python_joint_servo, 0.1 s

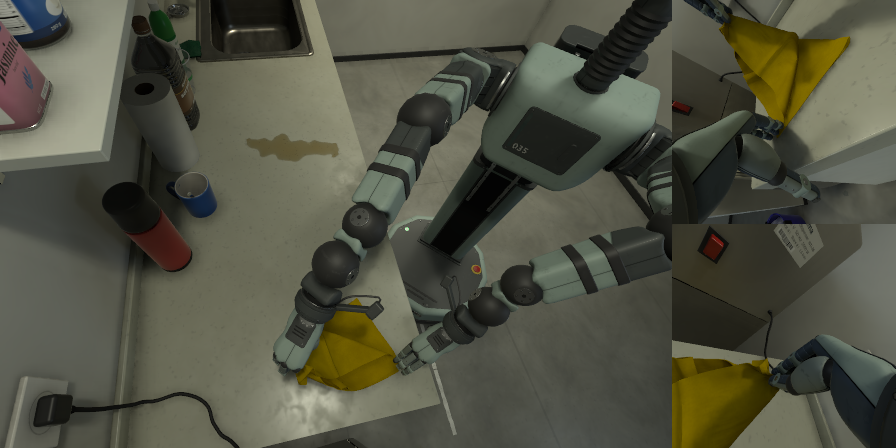R joints 110 4 17 36 11 -24 -18, 780 -192 152, 20 2 -98, 98 5 20, 0, tips 11 33 105, 15 43 106, 3 41 106, -10 38 102. L joints 113 -2 35 81 21 6 -26, 603 -7 10, 5 3 -100, -90 43 -3, 81, tips 13 10 103, 18 -90 104, 3 -90 105, -11 -90 102. Torso joints 756. Camera 823 -136 755, -44 -22 -87, -55 83 7
right.servo_j([1.914, 0.066, 0.292, 0.632, 0.201, -0.420, -0.310])
right.gripper.move(0.000)
right.move_thumb(0.011, 0.033, 0.105)
right.move_index(0.015, 0.043, 0.106)
right.move_middle(0.003, 0.041, 0.106)
right.move_ring(-0.010, 0.038, 0.102)
left.servo_j([1.980, -0.038, 0.615, 1.420, 0.368, 0.101, -0.460])
left.gripper.move(0.081)
left.move_thumb(0.013, 0.010, 0.103)
left.move_index(0.018, -0.090, 0.104)
left.move_middle(0.003, -0.090, 0.105)
left.move_ring(-0.011, -0.090, 0.102)
torso.move(0.756)

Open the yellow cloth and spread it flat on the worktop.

right.servo_j([1.908, 0.061, 0.291, 0.620, 0.215, -0.413, -0.296])
right.move_thumb(0.014, 0.051, 0.098)
right.move_index(0.016, 0.031, 0.101)
right.move_middle(0.004, 0.037, 0.103)
left.servo_j([1.974, -0.040, 0.614, 1.412, 0.371, 0.089, -0.460])
left.move_index(0.018, -0.093, 0.101)
left.move_middle(0.003, -0.088, 0.106)
